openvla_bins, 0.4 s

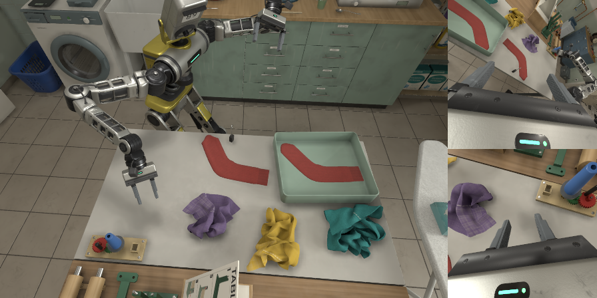R -277 178 996, 20 93 29, -90 29 -31, 50. L 179 -434 1122, -17 98 -2, -90 -17 -41, 110. Base. Camera 1835, -1 -60 -80

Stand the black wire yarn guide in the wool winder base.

164 92 156 133 88 87 117 128 128 128 128 128 128 255 128 128 128
